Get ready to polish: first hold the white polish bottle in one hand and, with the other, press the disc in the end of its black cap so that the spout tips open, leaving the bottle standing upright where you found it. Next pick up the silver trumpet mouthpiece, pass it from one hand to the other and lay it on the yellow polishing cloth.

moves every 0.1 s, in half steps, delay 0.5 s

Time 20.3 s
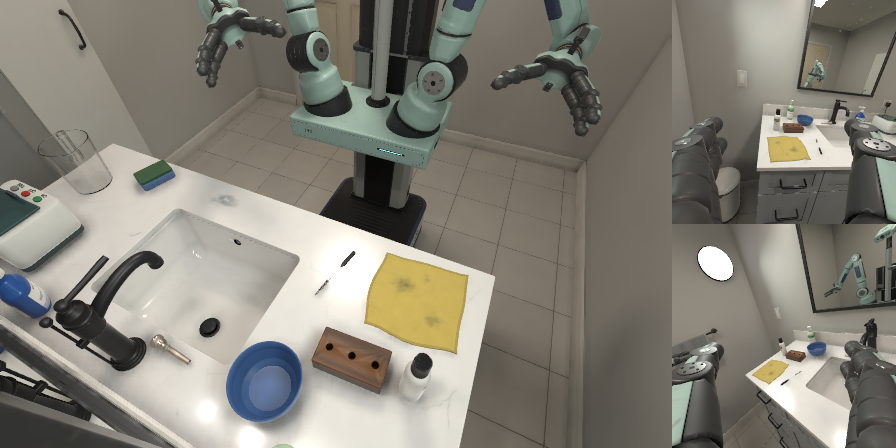C550 R449575436537507408412534467152t500408677i515590678m485590678e456523568 L602591403443507418419481555152t500592677i515409678m485409678e592518489

hold
R506500487502500501500t500504500i500497500m500497500 L495504490500502500500t500496500i500504500m500504500
R513502468505500503500t500507500i500493500m500493500 L488512474499506497500t500493500i500508500m500508500
R522506441510500506500t500510500i500490500m500490500 L480520453499508497500t500490500i500510500m500510500
R527506421514500508500t500510500i500490500m500490500 L473528437499510497500t500490500i500510500m500510500
R534506410515500509500t500509500i500490500m500490500 L469532427499512495500t500491500i500510500m500510500
R537506405517500510500t500507499i500490499m500490499 L467534424499514495500t500493500i500510500m500510500
R536508402517500510500t500506499i500490499m500490499 L466534421499514495500t500494500i500510500m500510500
R536508402517500510500t500506500i500490500m500490500 L465534420499514495500t500494500i500511500m500511500
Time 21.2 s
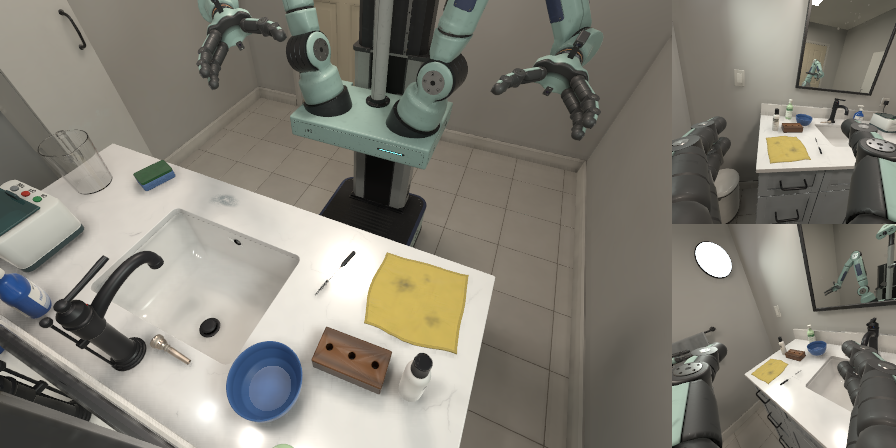C550 R452576429537511408411533468145t500416677i515583679m485583679e453523564 L600593398440507420421482558145t500585677i515418678m485418678e596519486

R534506410515500509500t500507500i500490500m500490500 L467530428499512495500t500493500i500511500m500511500
R528504423514500508500t500508500i500489500m500489500 L474526439499510497500t500493500i500511500m500511500
R523504435512500507500t500508500i500488500m500488500 L477522449499508497500t500492500i500511500m500511500
R522504441510500506500t500508500i500488500m500488500 L478520451499508497500t500492500i500511500m500511500
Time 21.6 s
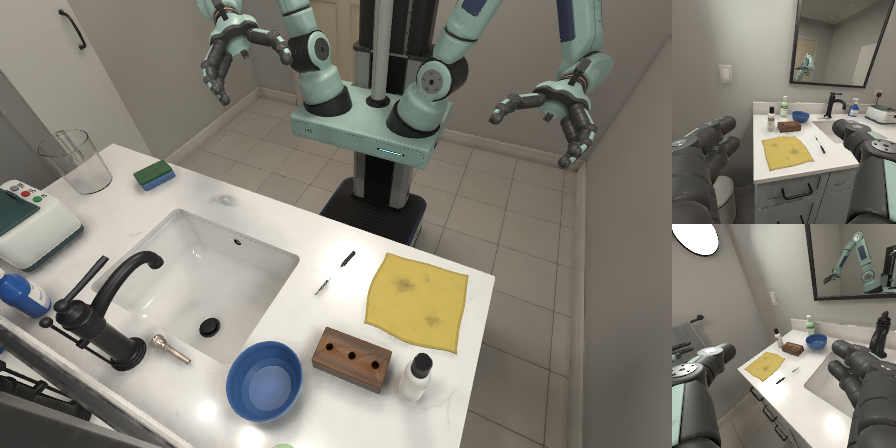C550 R458578412537523410409530470123t500425677i515571678m485571678e447523555 L594599384433508426426485566124t500575677i515429678m485429678e605522478

R521502443510500506500t500508500i500488500m500488500 L479520454500508496500t500491500i500505500m500505500
R520502444510502506500t500509500i500489500m500489500 L482518456500506496500t500491500i500505500m500505500
R521502447509502505500t500509500i500489500m500489500 L481516458498506496500t500491500
R522504445509500505500t500509500i500489500m500489500 L480520455498508496500t500502500i500502500m500502500
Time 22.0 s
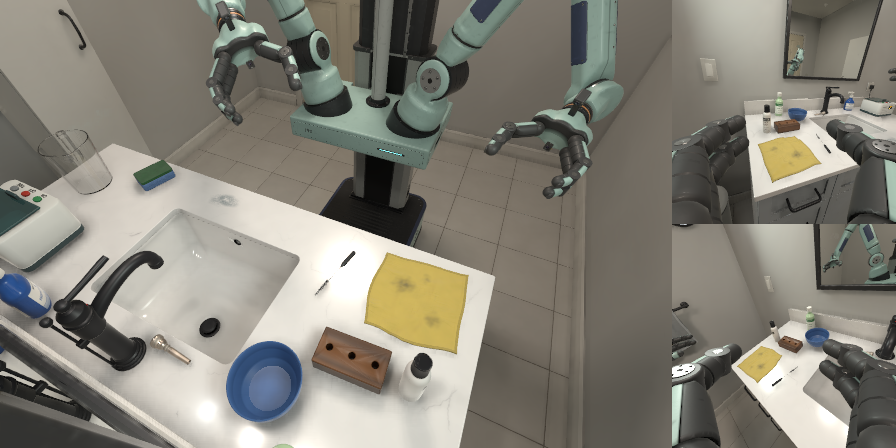C550 R465580394536536414408528473102t500434677i515558678m485558678e439524539 L587606370427509433432488572103t500567677i515442678m485442678e614528467

R522506441510500506500t500509500i500495500m500495500e522506436 L478522451499508497500t500492499i500509499m500509499
R524506437512500507500t500510500i500495500m500495500e523510432 L477522449499508497500t500498500i500501500m500501500
R528506435514500508500t500511500e533512426 L477522446499510497500t500496500i500499500m500499500e520536456
R535508435517500510500t500503500i500499500m500499500e548514421 L476524443499510497500t500499500e519540453
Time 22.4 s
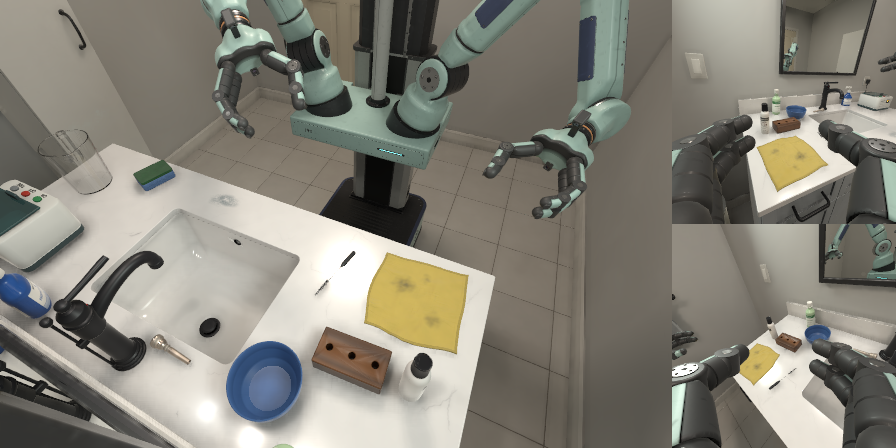C550 R470581380534544417406525475075t500445677i515543678m485543678e440526523 L582610359422511438437490577082t500555677i515451678m485451678e620534456

R544510435520500512500t500509498i500491498m500491498 L475528438499510495500
R553512443524500515500t500502500i500499500m500499500 L469530432499512495500
R559514457529498518500 L464530424499512495500
R563514473531498519500t500510498i500495499m500495499 L464534422499512495500
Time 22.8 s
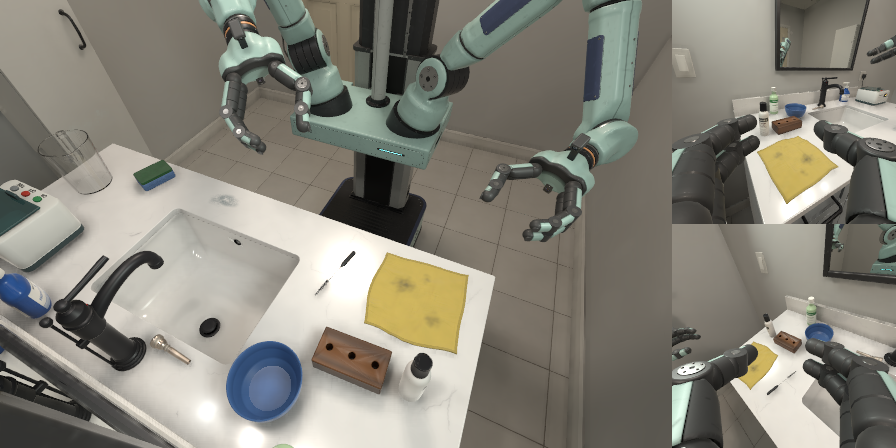C550 R476582367532553422405522477056t500457677i515536678m485536678e446528508 L577615348418512444443492582075t500551677i515454678m485454678e624541446

R565514486530500520500t500502500i500502500m500502500 L464534422499514495500
R562516494530500520500 L465532423498514496500
R561518500529500518500i500504501m500504501 L468530426498512496500
R554520500526498516500 L471528436499510495500
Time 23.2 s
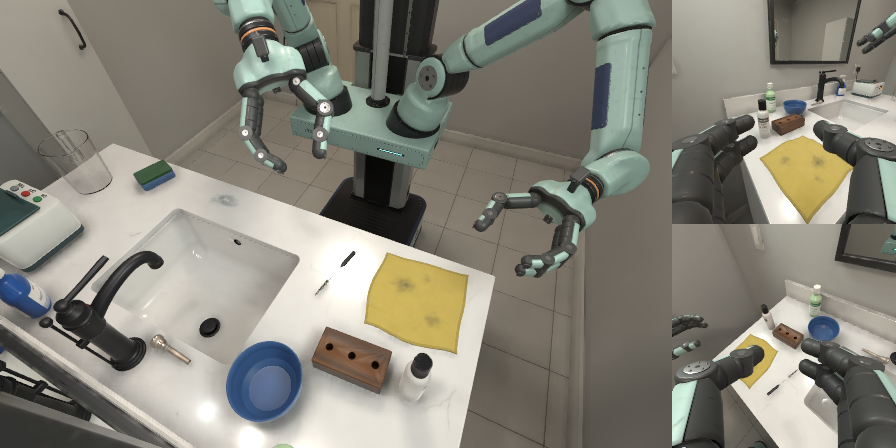C550 R485585356527567431404517479047t500462676i515532677m485532677e456531495 L571621335414514450449494586076t500550677i515452678m485452678e626549437

R544522501522498514500 L474522447499508495500
R539524501522500511500 L478520451499506497500
R534540497516500508500 L477522449499508497500
R525556494512498507500 L477524446499508497500
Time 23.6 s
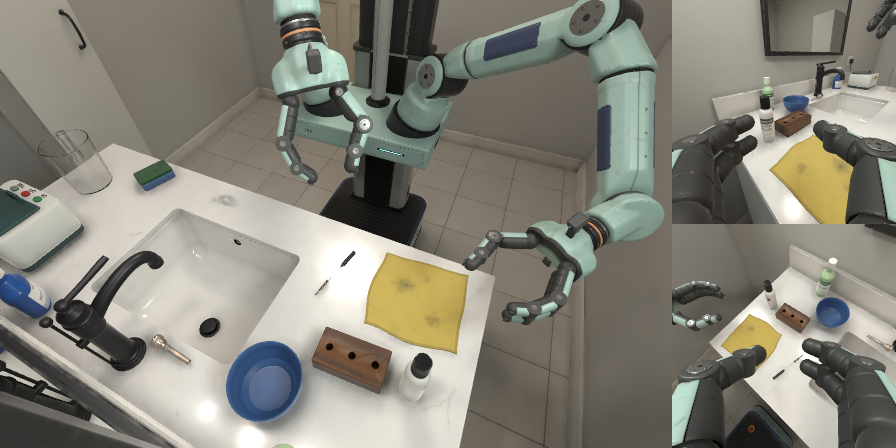C550 R498588354517584448402508481046t500465676i515534678m485534678e474538479 L564628319410517460459497591076t500550677i515452678m485452678e625563421

R512552496 L477518453499508497500
R505538496503500499500 L481514462498506499500
R501520498 L490508478498502499500
hold
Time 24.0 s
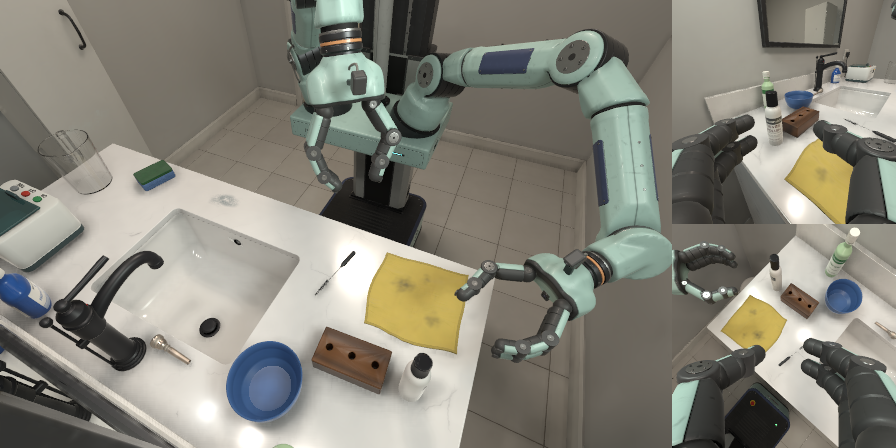C550 R508593354509592462402502481048t500464676i515535678m485535678e487551466 L558633307408519467466498594076t500550677i515452678m485452678e620576410

hold
hold
hold
hold
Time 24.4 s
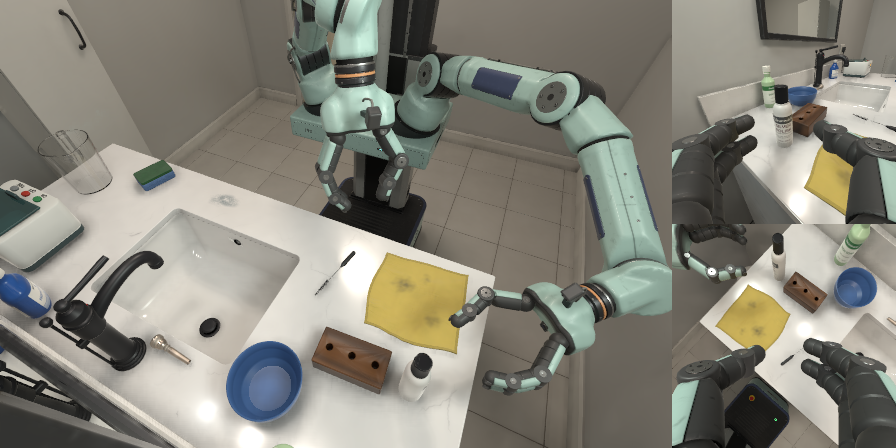C550 R510604353507594467402500481048t500464676i515535678m485535678e490557462 L554637297406521472472499596076t500550677i515452678m485452678e612592400

L488506497t500499500i500501500m500501500
L474514493t500495500i500505500m500505500
L455526489
L446530486t500495500i500505500m500505500
L443526486t500495500i500505500m500505500
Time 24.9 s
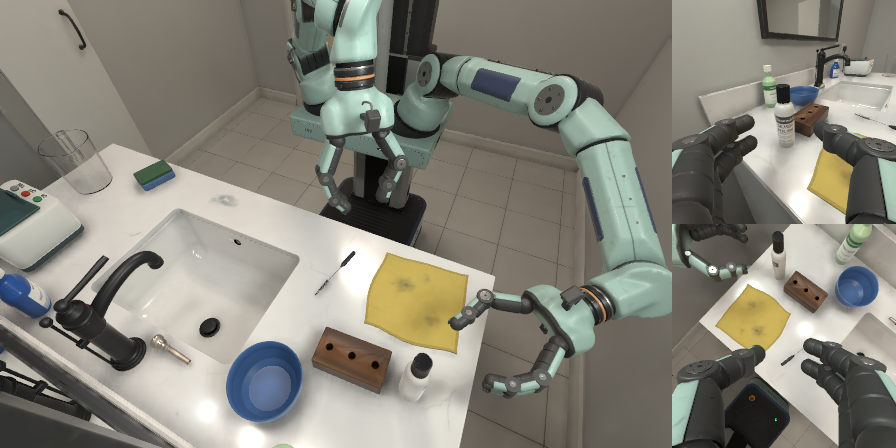C550 R510604353507594467402500481048t500464676i515535678m485535678e490557462 L554637297406521472471500596076t500550677i515452678m485452678e612592400

L447520487t500499500i500501500m500501500
L449516488t500492499i500506499m500506499
L453512485t500498500i500502500m500502500
L460508489t500494499i500505499m500505499
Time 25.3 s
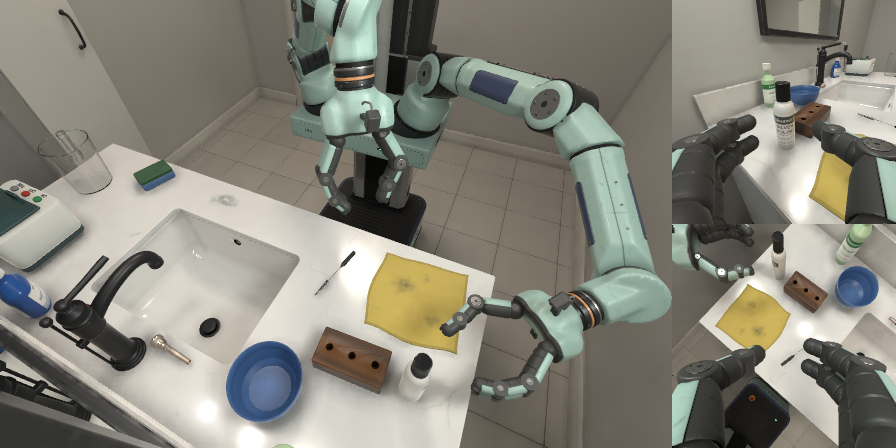C550 R510604353507594467402500481048t500464676i515535678m485535678e490557462 L547641296406521472471500596068t500546677i515456678m485456678e608596398

L470506491t500501500i500499500m500499500
L484502495
hold
hold
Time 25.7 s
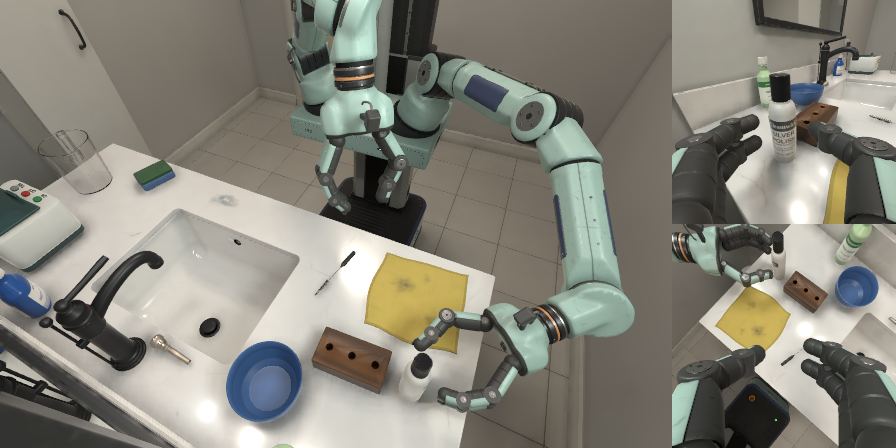C550 R510604353507594466402500481048t500464676i515535678m485535678e490557462 L537645293406521472471500596061t500543677i515459678m485459678e603599395

hold
hold
Lt500499500i500501500m500501500
Lt500495500i500504500m500504500
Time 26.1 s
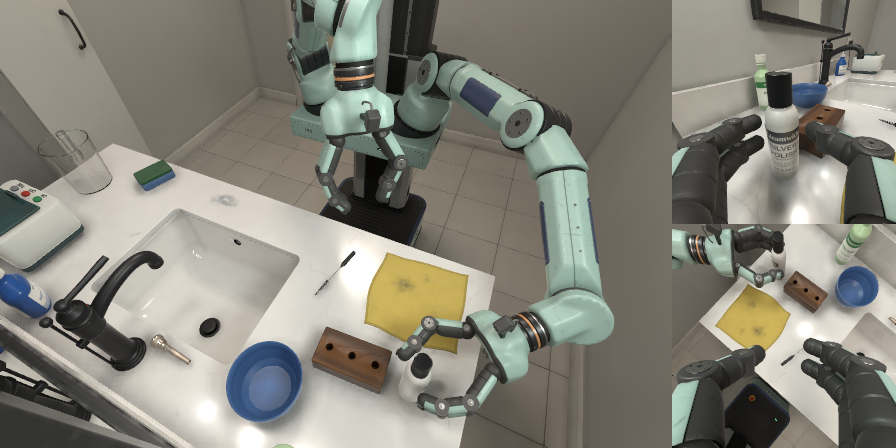C550 R510604353507594467402500481048t500464676i515535678m485535678e490557462 L531647291406521472471500596057t500540676i515461678m485461678e599601394

hold
Lt500495500i500504500m500504500
Lt500495500i500504500m500504500
Lt500495500i500504500m500504500
Lt500495500i500504500m500504500
Lt500496500i500504500m500504500
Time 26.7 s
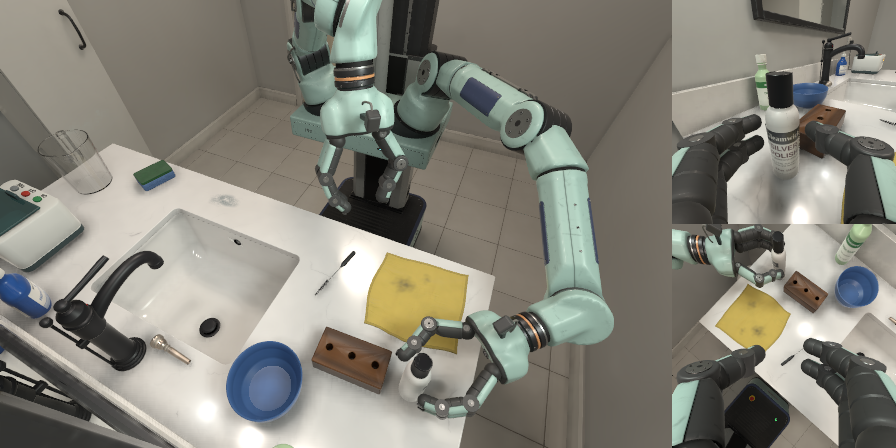C550 R510604353507594467402500481048t500464676i515535678m485535678e490557462 L531646291406521472471500596053t500538676i515462678m485462678e599601394

Lt500496500i500504500m500504500
Lt500501500i500504500m500504500
Lt500499500i500499500m500500501
Lt500488496i500507498m500507498
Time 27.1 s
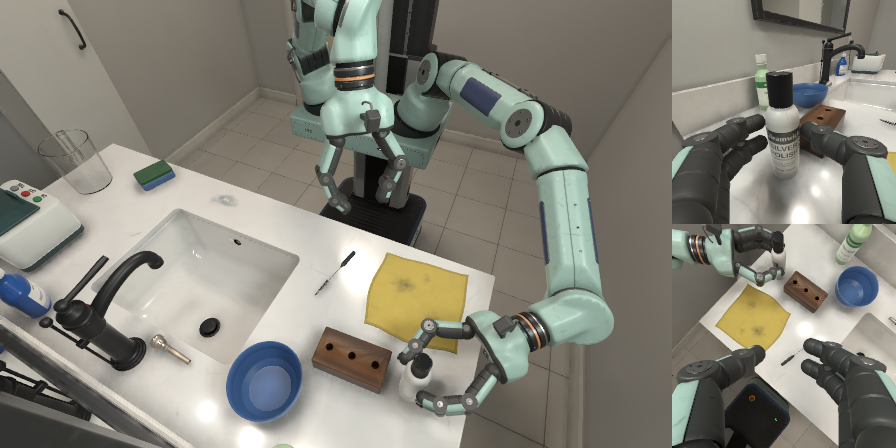C550 R510604353507594467402500481048t500464676i515535678m485535678e490557462 L531646291406521472471500596041t500531676i515468678m485468678e599601394

Lt500476491i500515495m500515495
Lt500470488i500522493m500523492
Lt500472489i500522493
Lt500473489i500523493m500523493
hold
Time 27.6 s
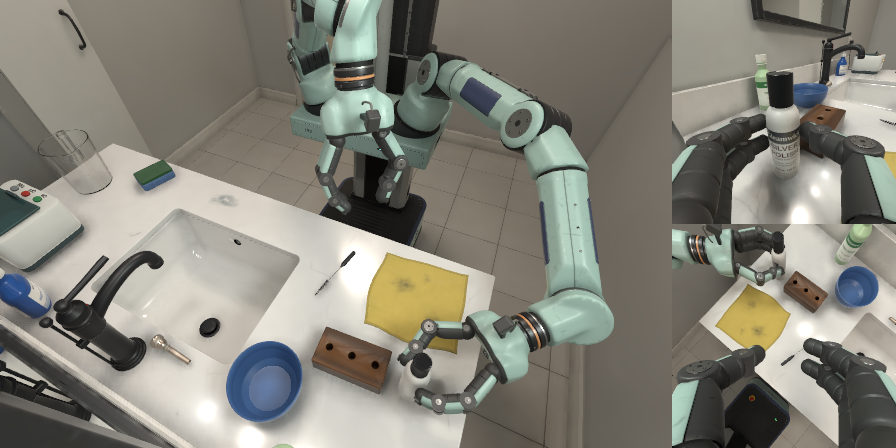C550 R510604353507594467402500481048t500464676i515535678m485535678e490557462 L531646291406521472471500596039t500531677i515470678m485470678e599601394

Li500522493
hold
L500498500
L500484500
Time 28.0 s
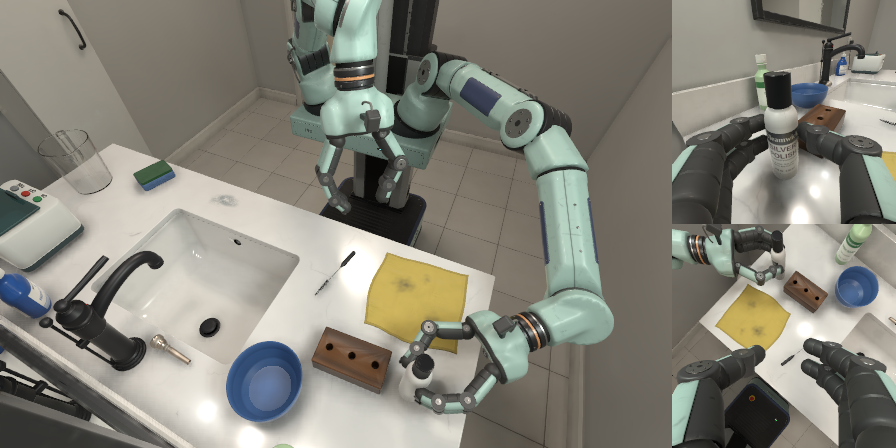C550 R510604353507594467402500481048t500464676i515535678m485535678e490557462 L531646291406521472471500596033t500526675i515471677m485471677e599601394

L500468504
L493454524
L489452545
L486462562
L482478571
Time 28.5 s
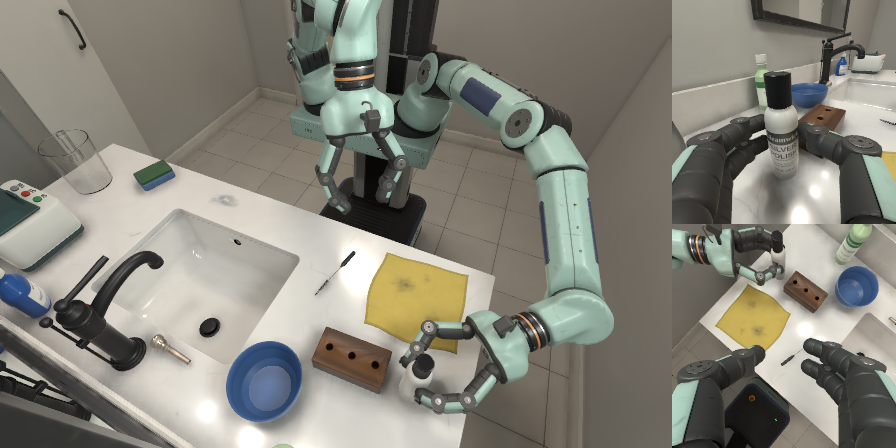C550 R510604353507594467402500481048t500464676i515535678m485535678e490557462 L531646291406521472471500596033t500526675i515472677m485471678e599601394

L480490579
L479494588
L477494596
L475496599
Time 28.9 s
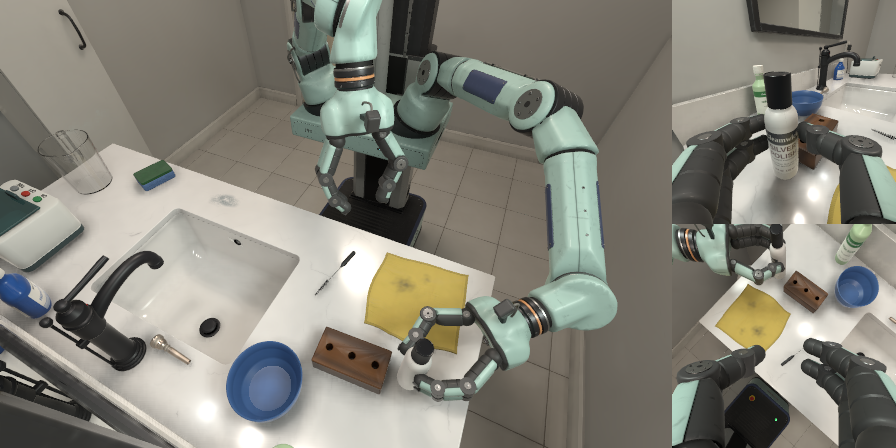C550 R510604353507594467402500481048t500464676i515535678m485535678e490557462 L530638295406521471471500596033t500526675i515472677m485471678e602590397

L473496603
L474496604
L474494601
L477496591
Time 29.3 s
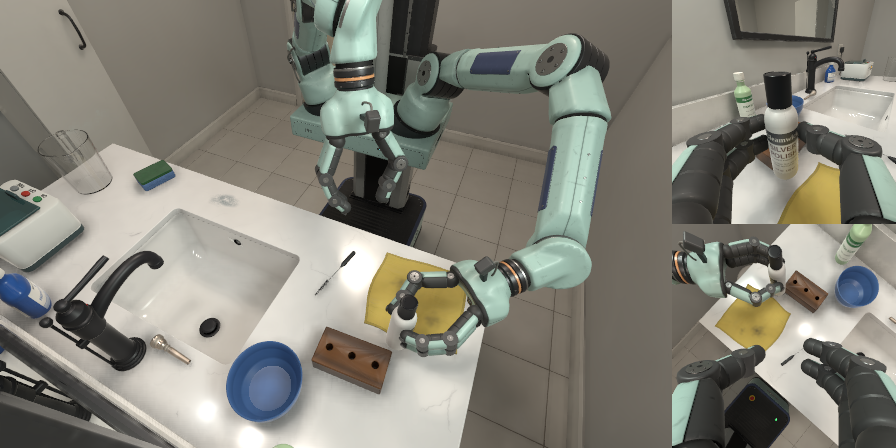C550 R510604353507594467402500481048t500464676i515535678m485535678e490557462 L526635312407521471470500595033t500526675i515472677m485471678e609574406

L480498579
L486498562
L489498545
L493498524
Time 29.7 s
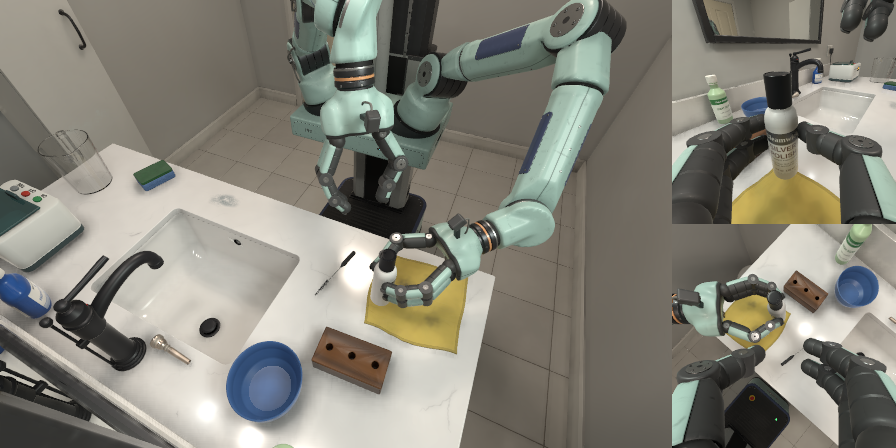C550 R510604353507594467402500481048t500464676i515535678m485535678e490557462 L519634336407521471470500595033t500526675i515472677m485471678e614560418

hold
L499500502
hold
hold
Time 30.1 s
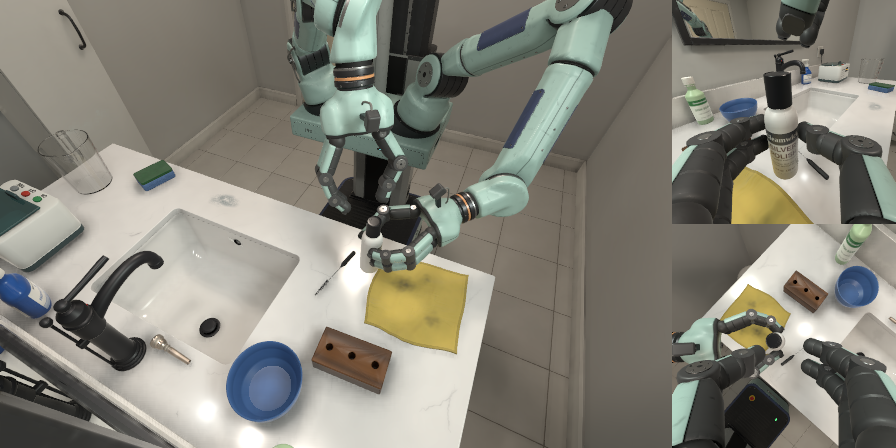C550 R510604353507594467402500481048t500464676i515535678m485535678e490557462 L516634351407521471470500595033t500526675i515472677m485471678e615555422

hold
R488504497
R475510494
R469516493
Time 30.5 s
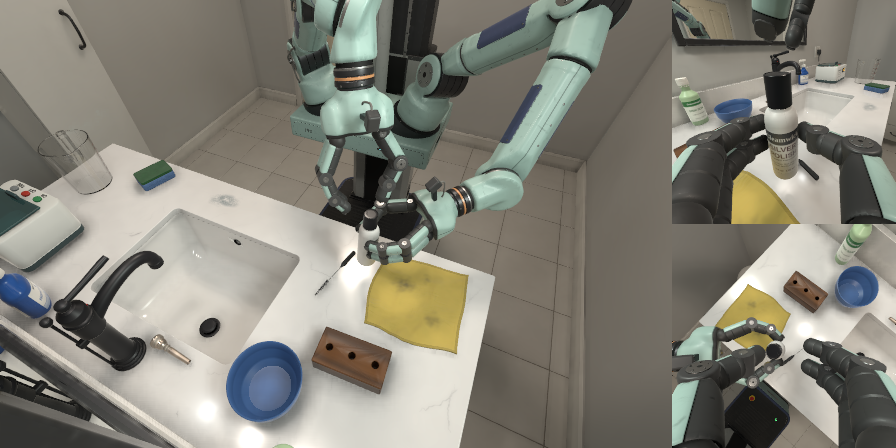C550 R510604353507594467402500481048t500464676i515535678m485535678e490557462 L515634354406521471471500596033t500526675i515472677m485471678e615554423

R471520494
R480522497
R489522498
R497516501
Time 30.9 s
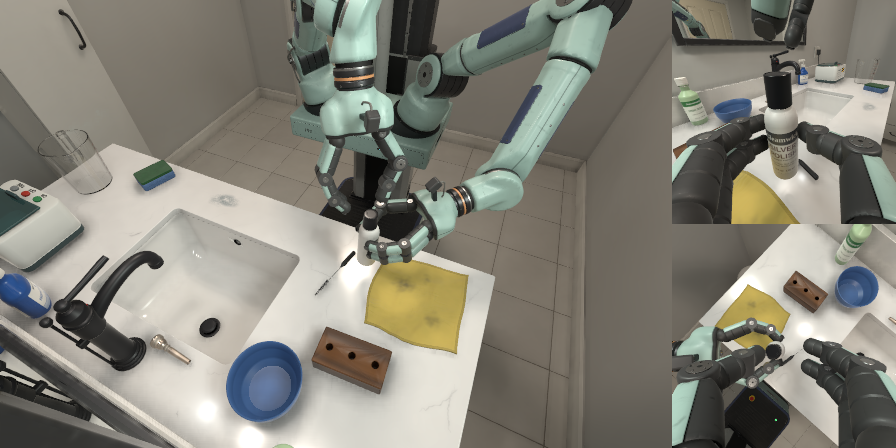C550 R509604353507594466402500481048t500464676i515535678m485535678e490557462 L515634354406521472471500596033t500526675i515472677m485471678e615554423

R500510500
R500508500 L500498500
R500510500
R500512500
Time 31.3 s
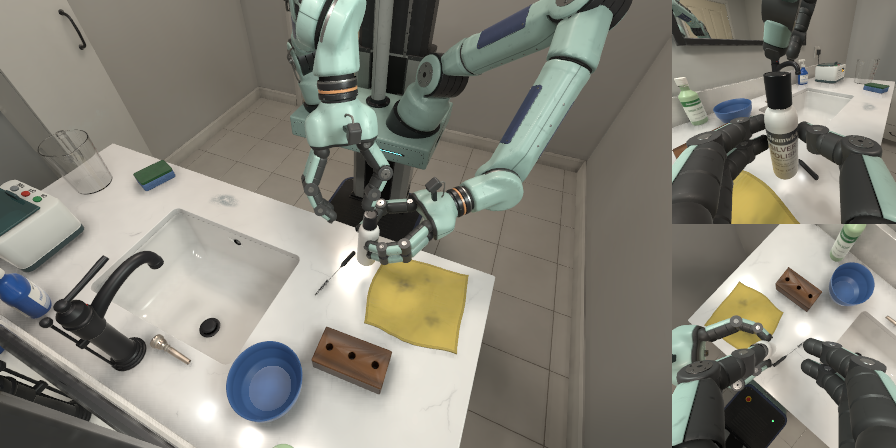C550 R504608352507594467402500481048t500464676i515535678m485535678e486556462 L515634354406521472471500596033t500526675i515472677m485471678e615554423

R499514502
R499514502t500499501
hold
hold
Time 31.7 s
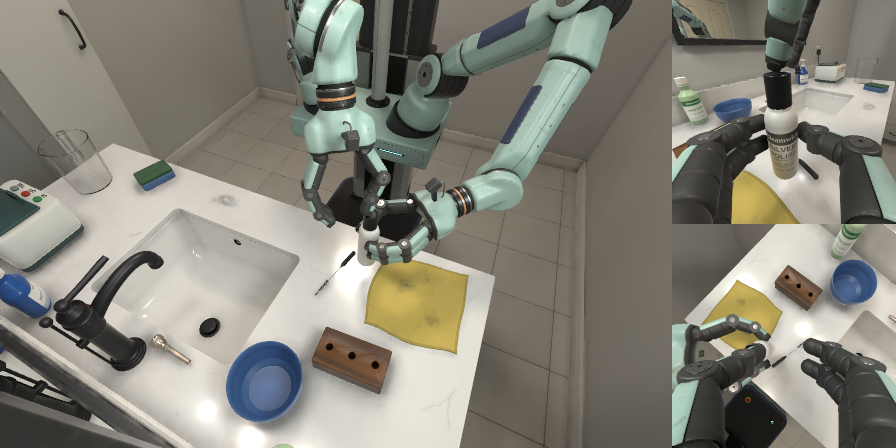C550 R503611351507594466402501481048t500464676i515535678m485535678e486556462 L515634354406521472471500596033t500526675i515472677m485471678e615555423

R500514500 Lm500523492
Rt500498502
R500516500
R500518500
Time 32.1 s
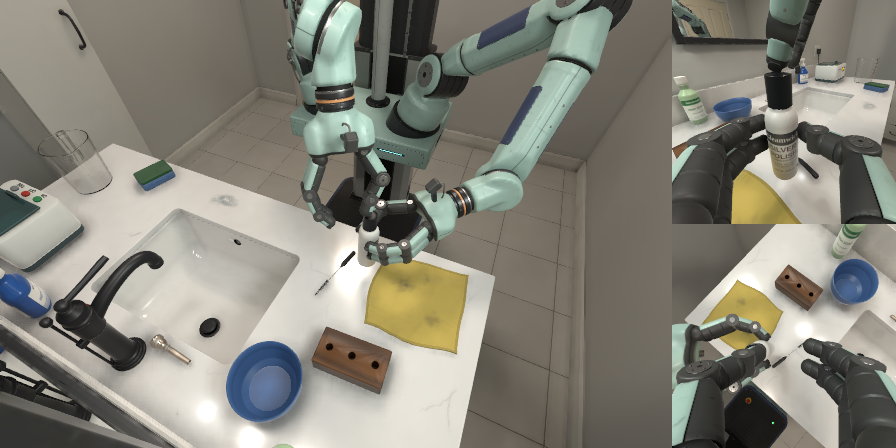C550 R503611352508594466402501481047t500465676i515535678m485535678e485555463 L515635354406521472471500596033t500526675i515472677m485471678e615555423

hold
hold
Rt500497501
hold
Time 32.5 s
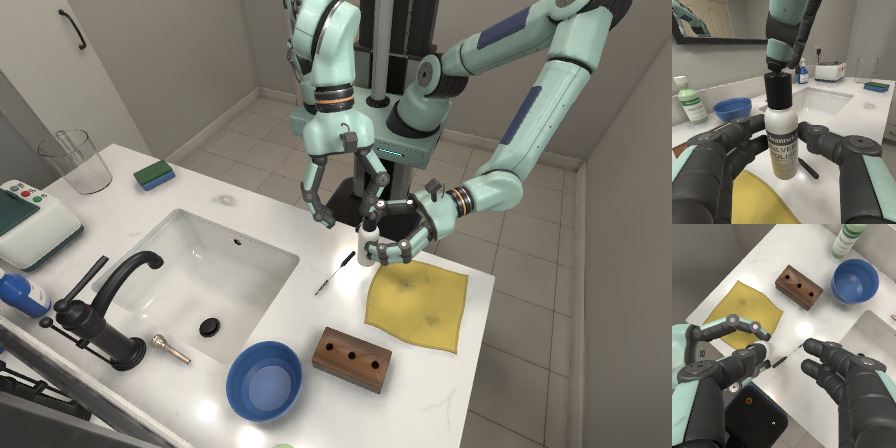C550 R503611352508594466402502481047t500465676i515535678m485535678e485555463 L515635354406521472471500596033t500526675i515472677m485471678e615555423

hold
R501500498
R501482503t500497501
R500460516
